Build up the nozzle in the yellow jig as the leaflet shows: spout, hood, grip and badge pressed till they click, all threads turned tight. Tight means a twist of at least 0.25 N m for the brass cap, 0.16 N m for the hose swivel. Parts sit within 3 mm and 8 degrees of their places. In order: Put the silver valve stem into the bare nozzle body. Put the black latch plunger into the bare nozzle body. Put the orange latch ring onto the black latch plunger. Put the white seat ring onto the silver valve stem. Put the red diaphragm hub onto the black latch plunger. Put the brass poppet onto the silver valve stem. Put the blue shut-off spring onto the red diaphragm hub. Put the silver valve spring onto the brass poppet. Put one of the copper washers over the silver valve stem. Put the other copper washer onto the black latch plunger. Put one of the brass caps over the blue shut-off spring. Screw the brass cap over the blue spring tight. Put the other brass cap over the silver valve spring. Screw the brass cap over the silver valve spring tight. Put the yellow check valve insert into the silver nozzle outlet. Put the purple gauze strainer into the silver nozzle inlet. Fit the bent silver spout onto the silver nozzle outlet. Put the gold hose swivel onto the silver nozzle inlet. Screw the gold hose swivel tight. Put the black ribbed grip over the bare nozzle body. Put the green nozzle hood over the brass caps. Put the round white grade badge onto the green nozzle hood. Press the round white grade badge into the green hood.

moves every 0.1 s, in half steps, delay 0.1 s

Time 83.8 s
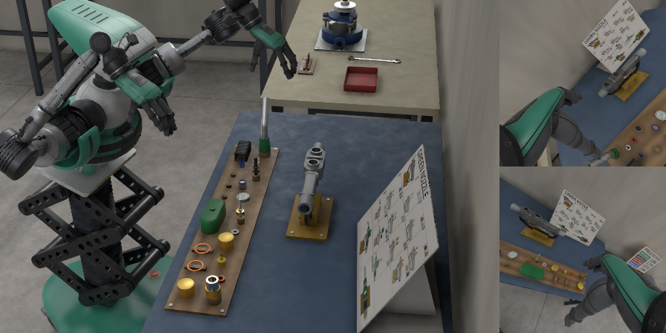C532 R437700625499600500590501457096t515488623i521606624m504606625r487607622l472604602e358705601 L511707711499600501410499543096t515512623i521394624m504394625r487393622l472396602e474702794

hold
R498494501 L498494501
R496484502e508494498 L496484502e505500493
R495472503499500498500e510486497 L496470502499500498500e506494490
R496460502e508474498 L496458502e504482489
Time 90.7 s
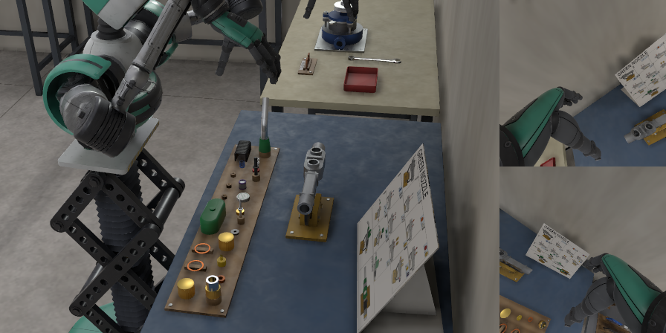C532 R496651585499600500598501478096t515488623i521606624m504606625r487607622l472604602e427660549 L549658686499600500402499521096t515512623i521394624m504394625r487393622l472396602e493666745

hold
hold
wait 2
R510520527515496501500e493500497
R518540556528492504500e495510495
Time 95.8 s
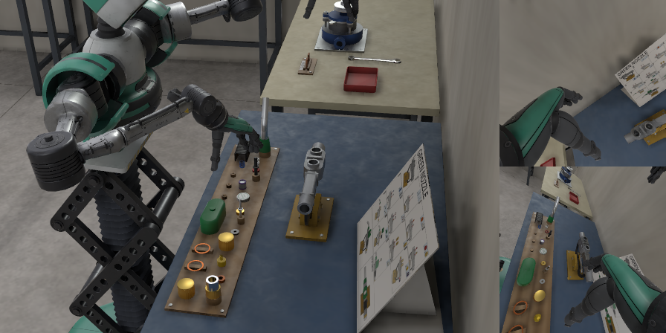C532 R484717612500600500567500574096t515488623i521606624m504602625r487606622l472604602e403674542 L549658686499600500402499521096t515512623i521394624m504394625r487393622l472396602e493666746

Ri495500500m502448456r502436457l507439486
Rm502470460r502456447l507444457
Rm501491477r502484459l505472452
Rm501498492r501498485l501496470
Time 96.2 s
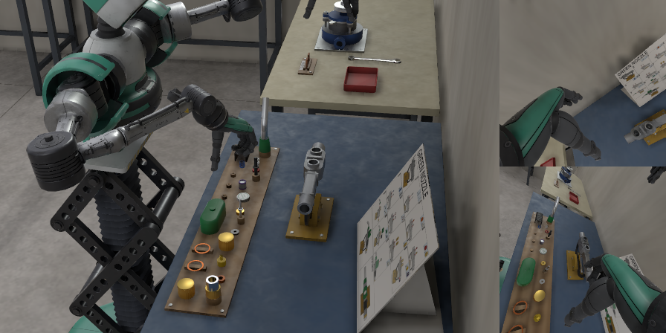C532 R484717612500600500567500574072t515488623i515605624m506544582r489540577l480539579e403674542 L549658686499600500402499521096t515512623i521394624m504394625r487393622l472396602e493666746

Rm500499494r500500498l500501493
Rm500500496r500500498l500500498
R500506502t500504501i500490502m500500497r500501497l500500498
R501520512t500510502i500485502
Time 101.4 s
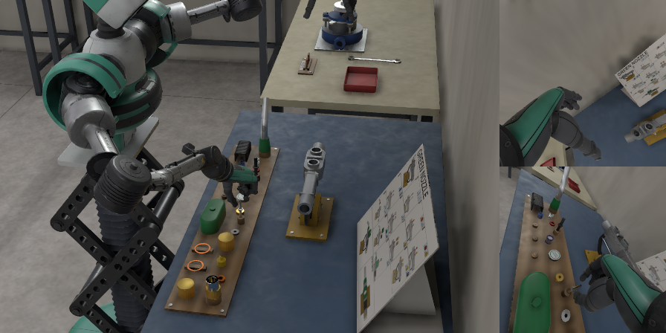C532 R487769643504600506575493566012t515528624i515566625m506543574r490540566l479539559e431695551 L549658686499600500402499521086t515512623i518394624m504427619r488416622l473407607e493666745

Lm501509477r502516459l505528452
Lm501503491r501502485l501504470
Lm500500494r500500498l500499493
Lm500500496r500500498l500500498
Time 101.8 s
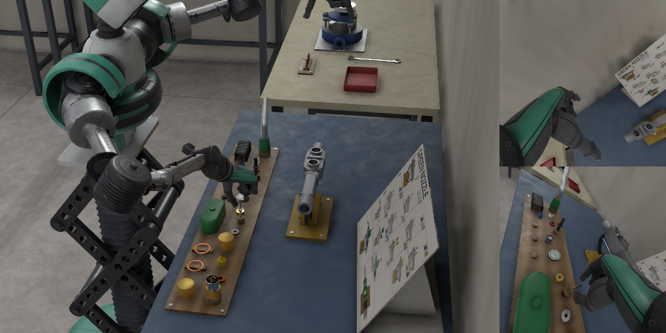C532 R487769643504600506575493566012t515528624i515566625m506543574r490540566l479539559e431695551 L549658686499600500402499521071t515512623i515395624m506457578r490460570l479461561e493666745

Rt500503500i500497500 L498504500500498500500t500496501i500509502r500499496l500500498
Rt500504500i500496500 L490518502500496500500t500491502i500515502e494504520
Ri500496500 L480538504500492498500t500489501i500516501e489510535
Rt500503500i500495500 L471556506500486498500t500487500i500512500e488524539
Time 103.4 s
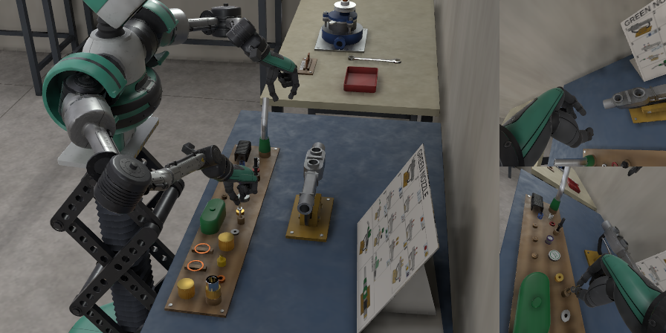C532 R487767643504600506575493566000t514537624i517552625m506543572r490540564l479539557e431694551 L517723693504600501402504481015t515476624i515436625m506456574r490460566l479461559e477694771

R504456499t502505499i501494498m500500497r500500497l501500498 L451602508500484500500t500498500i500498500m500501500r500499500l500500501
R518446496500502500500m500500497r500500497l500500498e505470497 L457594507500484500500t500498500i500501500l500500501
R531438493500504500500m500500497r500500497l500500498e510464498 L460586506500486500500t499501501i499495501m500500501r500500501l500500501
R540432487500506500500i501495498m500500497r500501498l500501498e510462500 L465576507500486498500
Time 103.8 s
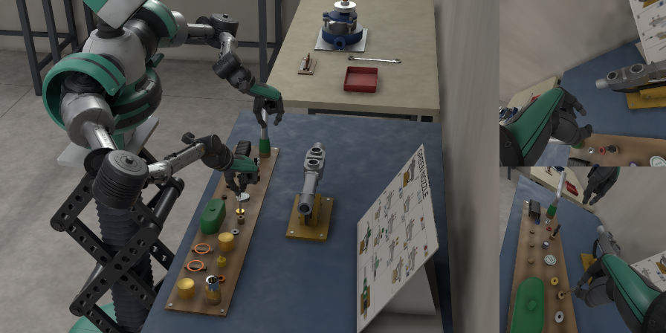C532 R488759642505600506575493566000t515536624i517552625m506543568r490540561l479539555e431690550 L508742695505600502404505471011t516472624i516436625m506457574r490459566l479461559e474700772

R547424482500508500500m500501498e508460500 L467568507500488498500
R557416480500510500500 L471558506502488500500
R566408484500510500500r499501499l500501499 L475550505502488500500
R574408493500512500500 L480542504500490500500
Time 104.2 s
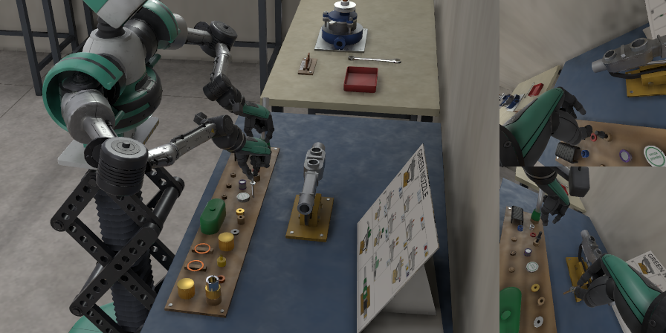C532 R498744639505600505579493561000t515536624i517553625m506544566r491540559l479540553e433682550 L501756696506600502408506462013t515473625i515434625m506456574r490460566l479461560e471706771

R580412503500516500500 L486534503500492498500e499512494
R583424517500518500500 L493526504500494500500
R582440532500518500500e565472548 L498518502
R579462543500518500500e567474555
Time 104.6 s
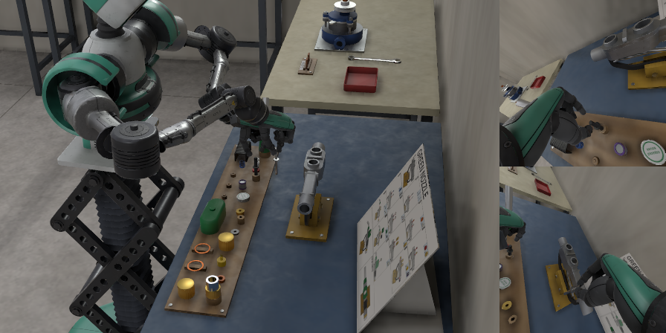C532 R514727639505600505585493553000t515536624i517553625m506544566r490541558l478541552e442676555 L498764697506600503410507457013t515473625i515434625m506456574r490460566l479461560e471710769

R572482550500518498500t502507498i501493498r500501500
R562498552500518498500t502509497i501492497m500500499r500501499
R550510551500516498500t501510497i501490497m500500498l500500499
R539520547500512498500t502511496i502489496r500501498
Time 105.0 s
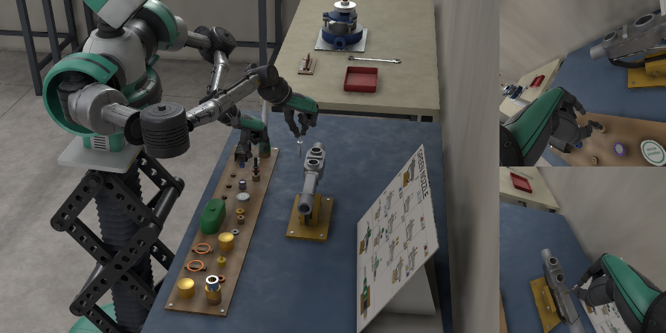C532 R530722649505600504591494542000t515536624i517553625m506544565r490542558l478541552e455672567 L498765697506600503410506456013t515473625i515434625m506456574r490460566l479461560e471710769

R529526539500510498500t502513495i502488495
R520528528500508498500i502487495m500501499r500501499l500501499
R514526519500508498500t502510496i502490496r500501499
R506522511t502506498i501495498
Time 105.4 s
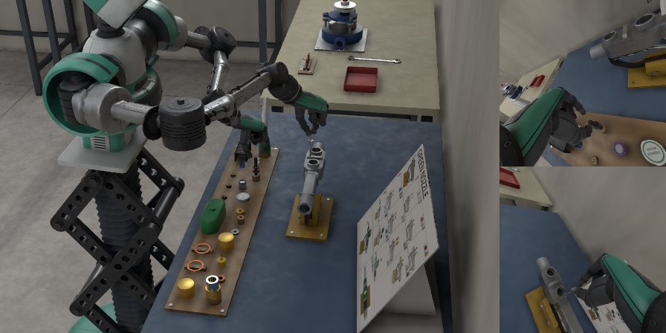C532 R536726657506600503594493535000t515537624i517552625m506545564r490542556l478541551e462674576 L498765697506600503410506456013t515473625i515434625m506456574r490460566l479461560e471710769

R503516505m500499500r500500501l501500501
R500508500t501506499m500499501l501499501
hold
Rm500500501l500499501
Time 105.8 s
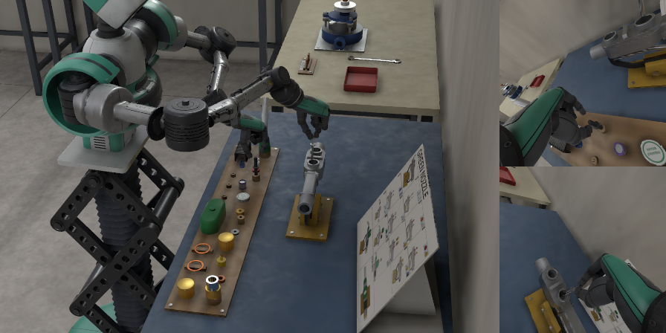C532 R537730658506600503594493533000t515536624i517553625m506545564r490543557l478542552e463676578 L498765697506600503410506456013t515473625i515434625m506456574r490460566l479461560e471710769

hold
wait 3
R500500500 L500502498
R502502500502502502500 L500506498
R502504500 L498510500
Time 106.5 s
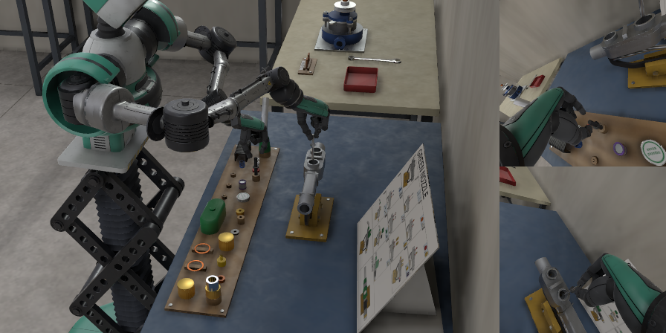C532 R537730658507600503594493533000t515537624i517553625m506545564r490543557l478541552e463676578 L498765697506600503410506456013t515473625i515434625m506456574r490460566l479461560e471710769

R504504497502500502500 L498512500
R502504498 L498512500
R502506498 L500512498
R500508500 L500510498
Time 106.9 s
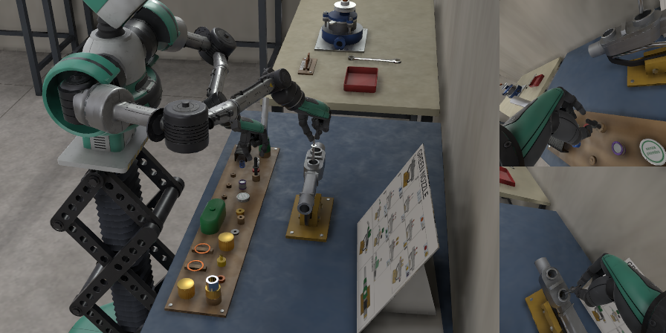C532 R538731658506600504594493532000t515537624i517553625m506545564r490543557l478541552e463677578 L498767697506600503410506456013t515473625i515434625m506456574r490460566l479461560e470711769

R500510500 L498510500
R500510500 L498508500502500502500
R500510500 L500506500
R500510500 L502502500500500500500
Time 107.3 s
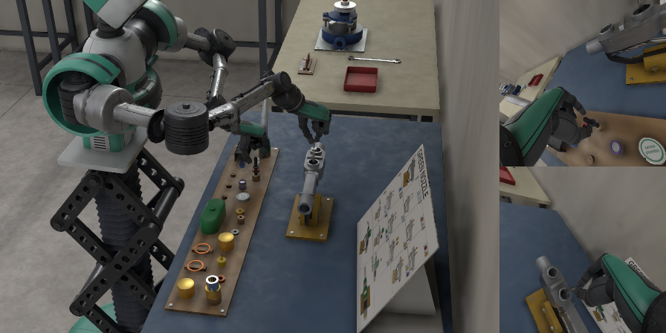C532 R538733658506600504594493532000t515537624i517553625m506545564r490543557l478541552e463678578 L498769697505600503410506457013t515473625i515434625m506456574r490460566l479461560e470712769

R500512500e500498500 L500500500
R500512500
R500510500
R500510500
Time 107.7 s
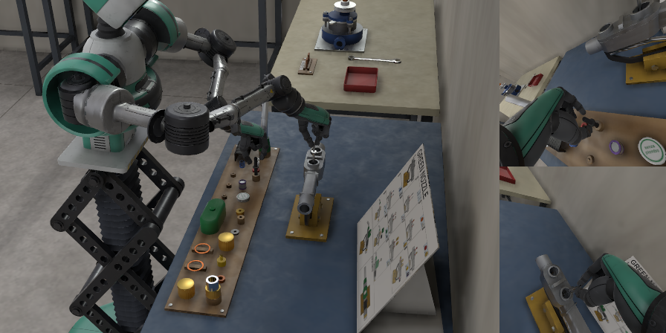C532 R538735658506600504594493532000t515537624i517553625m506545564r490543557l478541552e463678578 L498770697505600503410506457013t515473625i515434625m506456574r490460566l479461560e470712768

R500510500
R500510500
R500512500i500495499m500500501r500500501
R498512500
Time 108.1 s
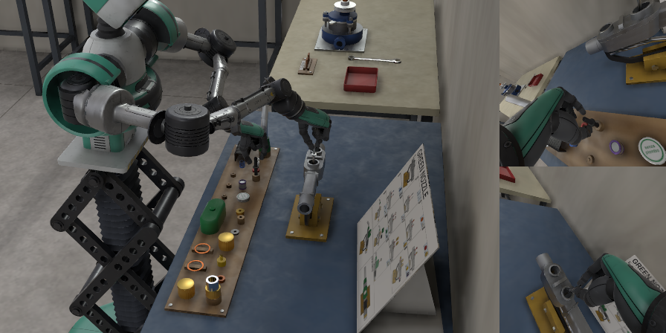C532 R538738658506600504594493532000t515537624i517553625m506545564r490543557l478541552e464679578 L498770697505600503410506457013t515473625i515434625m506456574r490460566l479461560e470712768

R498512500
R498510500
R500510500
R500510500
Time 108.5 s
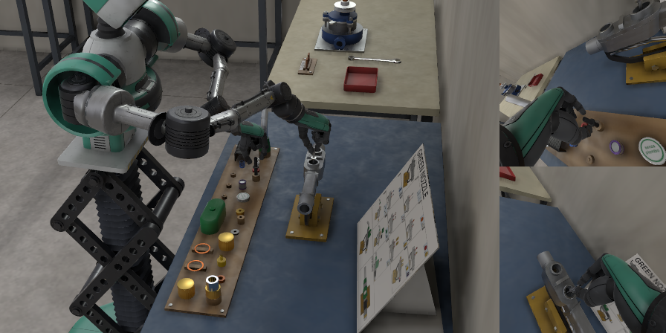C532 R538740658505600504594493532000t515537624i516553626m506545565r490543558l478541553e464681578 L498770697505600503410506457013t515473625i515434625m506456574r490460566l479461560e470712768

R500512500
R500512500
R500510500
R500510500
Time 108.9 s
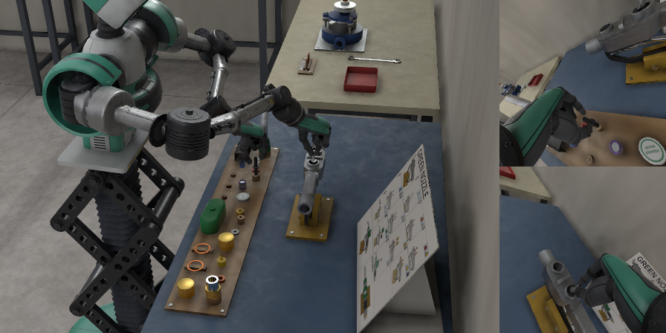C532 R538743658506600504594493532000t515537624i516553626m506545565r490543558l478541553e464682579 L498770697505600503410506457013t515473625i515434625m506456574r490460566l479461560e470712768

R500510500
R500510500
R500510500
R500510500
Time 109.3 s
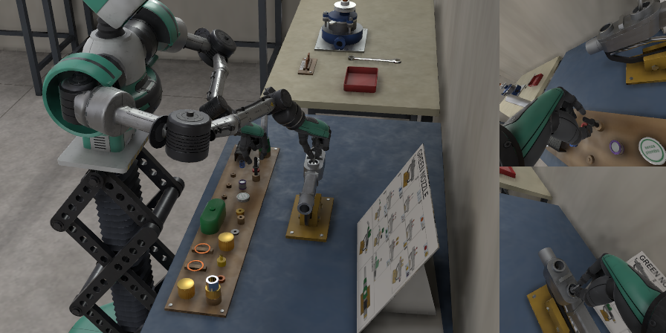C532 R538745658506600504594493532000t515537624i516553626m506545565r490543558l478541553e464684579 L498770697505600503410506457013t515473625i515434625m506456574r490460566l479461560e470712768

R500510500
R498508500
hold
hold
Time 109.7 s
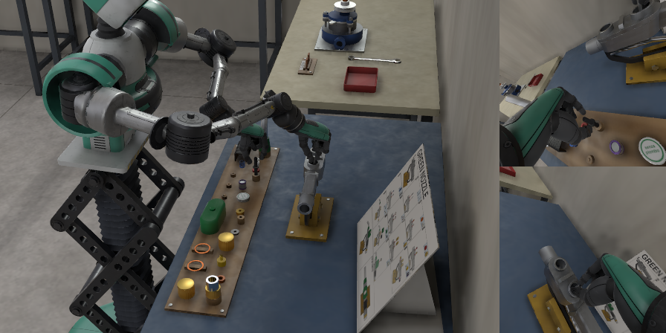C532 R538747658506600505594493532000t515537624i516553626m506545565r490543558l478541553e464684579 L498770697505600503410506457013t515473625i515434625m506456574r490460566l479461560e470712768

R500500498
hold
hold
hold
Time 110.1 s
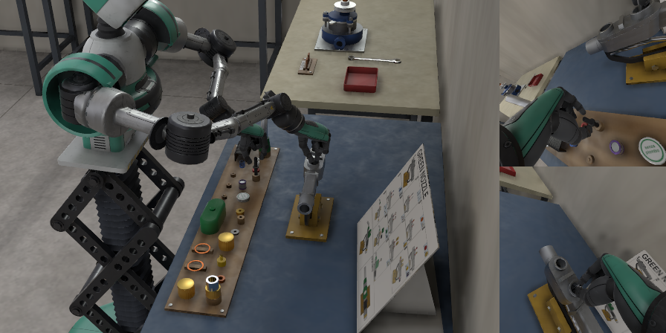C532 R538747658506600504594493532000t515537624i516553626m506545565r490543558l478541553e464684579 L498770697505600503410506457013t515473625i515434625m506456574r490460566l479461560e470712768

Rt500503499i500497499 Lt500494500i500504500
Rt501500500i500499500
Rt500499500i500501500 Lt500494500i500505500
Rt500498500i500502500 Lt500495500i500505500
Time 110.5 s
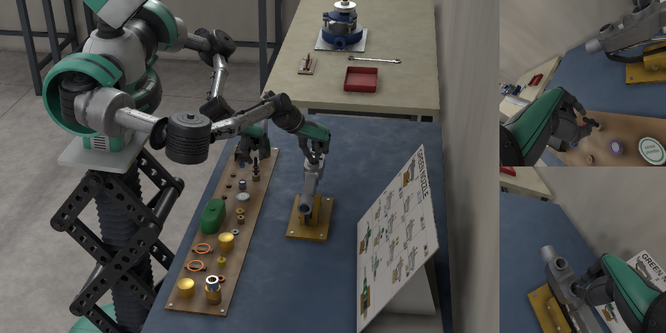C532 R538747658506600504594493532000t515536624i516554626m506545565r490543558l478541553e464684579 L498770697505600503410506457006t515468625i515437625m506457574r490460566l479461560e470712768

Rt500498500i500502500 Lt500495500i501505500
Rt500498500i499505500 Lt500495500i501505500
Rt500492500i498517500m500499503r500499503l500499502 Lt500495500i501505500
Rt500489500i497523499m500499505r500498504l501498503 Lt500496499i500503499
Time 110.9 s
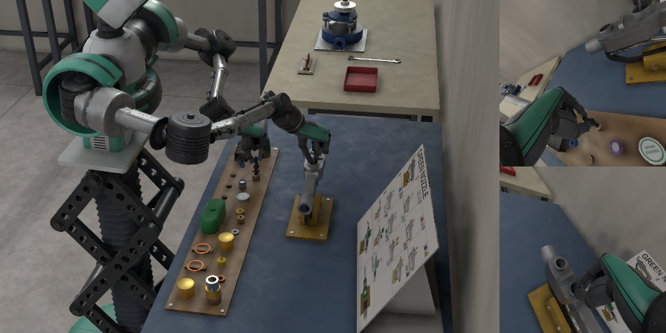C532 R538747658506600504594493532000t515533624i517553626m506545565r490543558l478541553e464684579 L498770697505600503410506457000t515464625i516441626m506457574r490460566l479461560e470712768

Rt500493500i499513498m500499507r500500504l501498503 Lt501491497i501509497m500500498r500500498l500500498
Rt500499500i500503499m500499504r500500503l501498503 Lt501486494i502513494m500500497r500500497l501500497
Ri500496500m500499503r500500502l500500502 Li502514494m500500497
Ri500496500m500500502r500500502l500500502 Lt501485495i502515495m500500497r500500497l501499497
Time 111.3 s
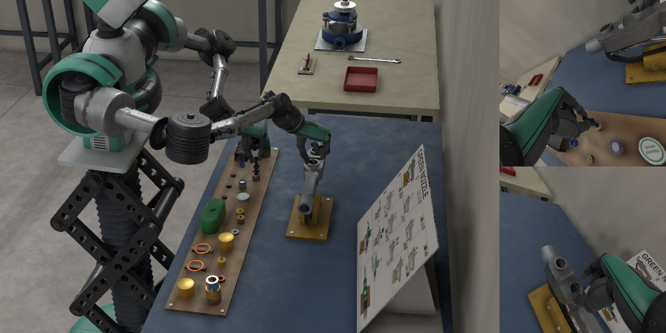C532 R538747658506600504594493532017t515525625i515570625m506543572r490542562l479538556e464684579 L498770697505600503410506457000t515463625i516443625m506456572r490460565l479461558e470712768

Rt500501500r500500502 Lm500500497r500500497
Rl501500502 Lm500500497l500500498
Rm500501501r500499501 Lm500500497r500500497l500500498
Rr500499501
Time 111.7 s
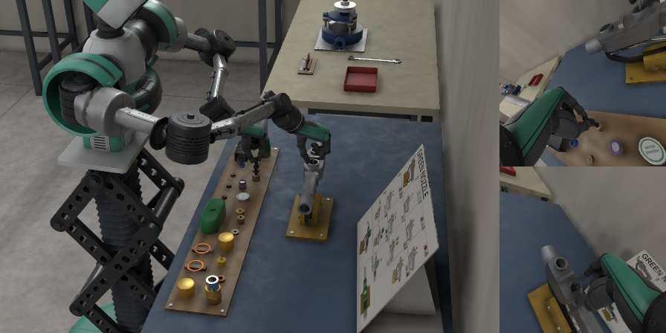C532 R538747658506600504594493532013t515527625i515567625m507543573r490541565l479538559e464684579 L498770697505600503410506457000t515463625i516443626m506456568r490460561l479460555e470712768

Rl500501501 Lm500500497r500500497l500499498
Rt500499500i500502501
Rt500491501i500511502
Rt500477502i500525502 Lm500500497r500499498l500499498
Rt500467500i500531499
Rt500469497i500527496
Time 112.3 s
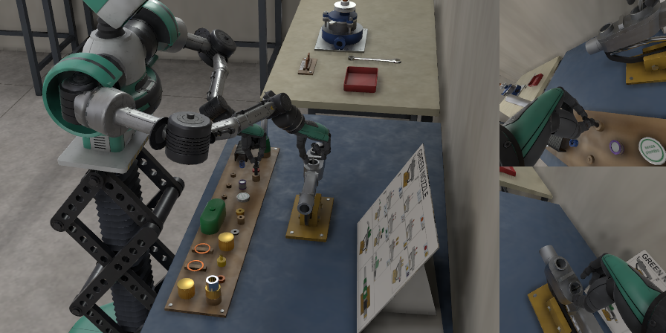C532 R538747658506600504594493532028t515518626i515578628m507544574r490540566l479539560e464684579 L498770697505600503410506457000t515463625i516443626m507456565r490460558l479459552e470712768

Lm500499499r499498499
hold
hold
hold
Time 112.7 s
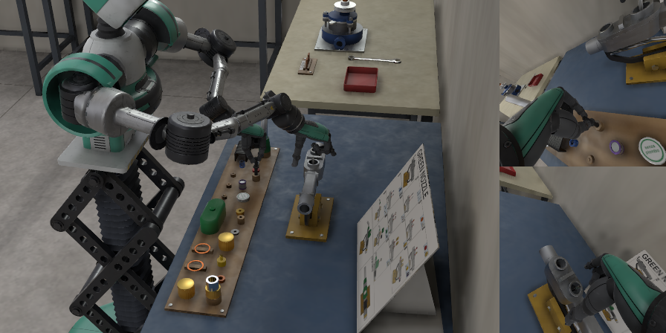C532 R538747658506600504594493532070t515488623i515602625m507544574r490540566l479539560e464684579 L498770697505600503410506457000t515463625i516443626m507455563r490458556l478458551e470712768

R500484500t500506502i500498501 L500488500
R498470498t500512502i500492501 L500476500
R492468489500496500500t500515501i500488501e493478485 L500464500500502500500
R479478476500490502500t500511499i500489497 L502456500500506500500
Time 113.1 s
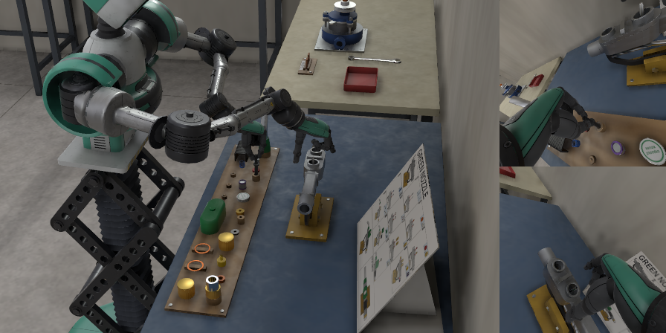C532 R537743657506600504594493533056t515498625i515595626m507544574r490540566l479539560e463682578 L498766697505600503410506457000t515463625i516443626m507455563r490458556l478458551e470711769

R461494453500488502500t500508495i500491492 L517446492500508500500
R443508432500486500500t500508489i500490485 L534440485500510500500
R431524416498486500500t501511484i501489485 L548434478500508500500e528474486
R425534407498486502500t501509486i502490489 L559430471500506500500e534474476
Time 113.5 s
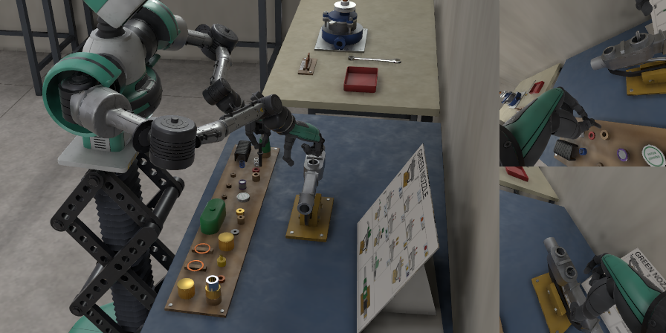C532 R527744645505600504591493542036t516511615i515580612m507544574r490540566l479539560e453681564 L504754694505600503408506462000t515463625i516443626m507455563r490458556l478458551e474706769

R421544406498486502500t501511492i502491496 L570426465500506500500e540476467
R421546408498486502500t499502499i500501500 L576426463
R421550408498486502500t500505498i500498499m500500498r500500498l500500498e404504443 L576432462500504500500
R425550407498486502500t500504499i500498500m499500500r500500501l500499500e404500453 L574438462
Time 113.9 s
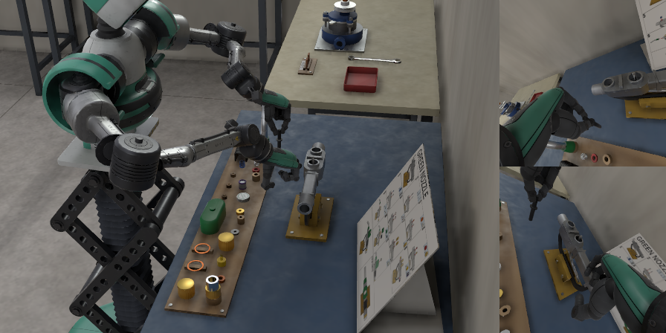C532 R513752628504600504587494550026t516519608i517574608m507544574r490540566l479539560e439683553 L517741687505600503406506465000t515463625i516443626m507455563r490458556l478458551e480703763

R426552409500486502500t501503499r500500501e404498461 L568450465500504498500
R424556412500486502500t500500499i500499500m500500501r500500501l500500501e406500469 L564460466
R427554413498486500500t501503499i501496498m500500498r500500498l500501498e412500478 L557472470
R431554416498486500500t500501500i500499500m501500500r499500500l500501500 L551480471500502498500t503485494
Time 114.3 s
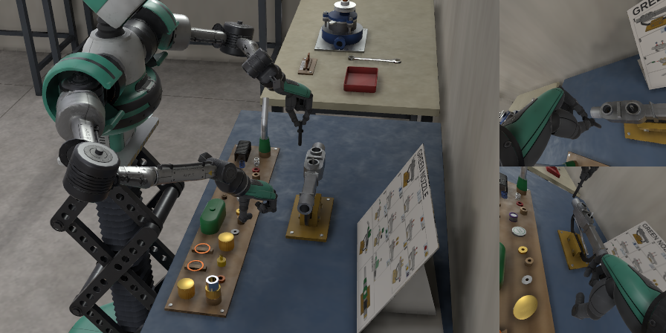C532 R497763610503600504581495558021t516521606i517571608m506544574r490540566l479539560e418683544 L531731680505600503406506467000t515463625i516443626m507455563r490458556l478458551e487699754

R439552423498486500500t500501500i500497500r499500500 L544488476
R442550430498486502500i500502501r500500501 L535498480500502500500
R450546439498486502500m500500501 L522506487
R455542444498488500500i500502500 L511510494
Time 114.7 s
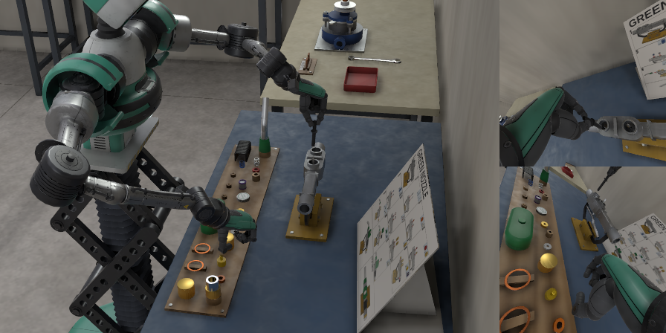C532 R483774593502600504575496566019t516523606i517570608m507544574r490540566l478539560e401683542 L540730675505600503405506469000t516462624i516443626m507455563r490458556l478458551e490698747

R463538453498488500500 L504508497
R469536461498488500500
R478536472498488500500
R486534481498488500500
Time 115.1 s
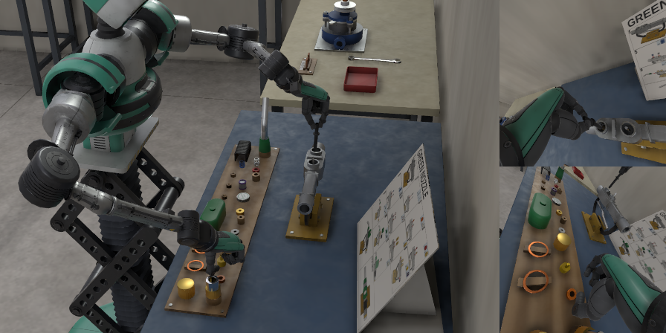C532 R477781585502600503570496571020t516523606i517571607m507544574r490540566l478539560e398684542 L540731674505600503405506468000t516462624i516443626m507455563r490458556l478458551e490698746

R494526491 Lt501485495i503515494
R497520496500496500500
R500510500
hold
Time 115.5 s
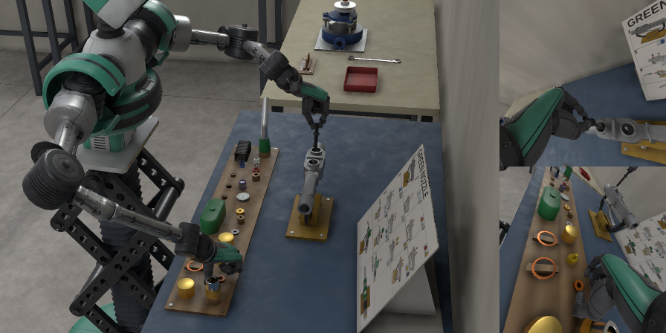C532 R475787583502600503567497575020t516523606i517571607m507544574r490540566l478539560e399685542 L541731674505600503405506468000t516463624i517444626m507455563r490458556l478458551e490698746

hold
R500500500
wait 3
L500502502500500498500
L500506502499500496500
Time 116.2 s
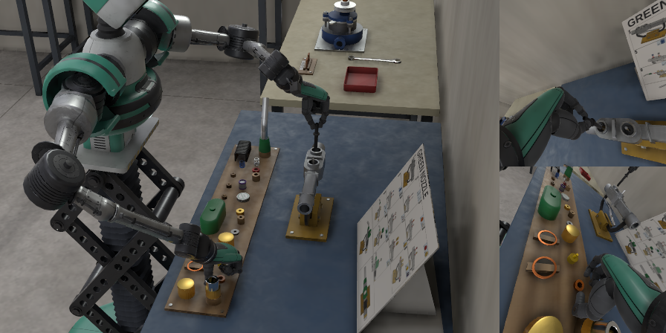C532 R475787583502600503567497575020t516523606i517571607m507544574r490540566l478539560e400685542 L541731674506600503405507468000t516463624i517444626m507455563r490458556l478458551e490698747

L498510502499500496500
L498510502
L500512502
L500512500
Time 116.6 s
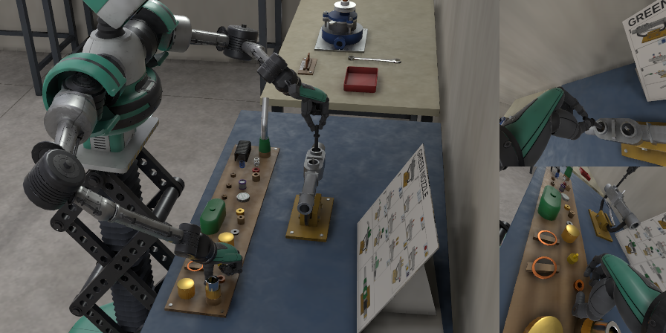C532 R475787583502600503567497575020t516523606i517571607m507544574r490540566l478539560e400685542 L541733675508600502405508468000t516463624i517444626m507455563r490458556l478458551e490699747

L500512500
L500512500
L500512500
L500510500
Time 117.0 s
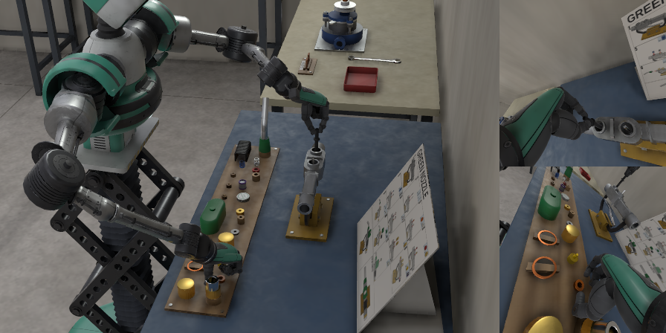C532 R475787583502600503567497575020t516523606i517571607m507544574r490540566l478539560e400685542 L541736675508600502405508468000t516463624i517444626m507455563r490458556l478458551e489700747

L500510500
L500512500
L498512500
L498512500
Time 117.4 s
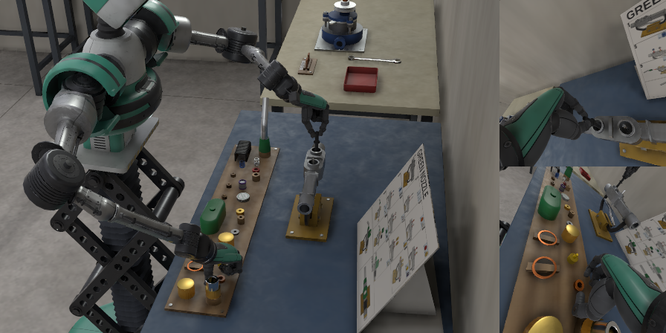C532 R475787583502600503567497575020t516523606i517571607m507544574r490540566l478539560e400685542 L541738675508600502405508468000t516463624i517444626m507455563r490458556l478458551e489701748

L500512500
L500512500
L500510500t503485495
L500510500e499496504
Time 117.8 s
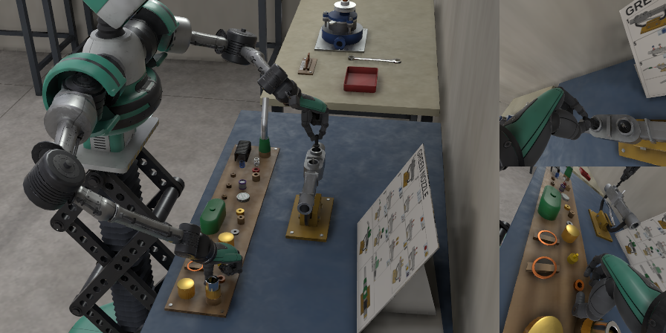C532 R475787583502600503567497575020t516523606i517571607m507544574r490540566l478539560e400685542 L541740675508600502405508468000t516463624i517444626m507455563r490458556l478458551e488702748

L500510500
L500510500
L500512500
L500512500
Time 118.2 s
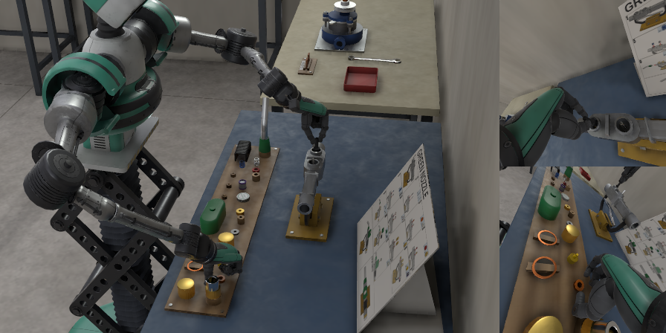C532 R475787583502600503567497575020t516523606i517571607m507544574r490540566l478539560e400685542 L541743675508600502405508468000t516463624i517444626m507455563r490458556l478458551e488702748

L500512500
L498512500
L498512500
L500512500
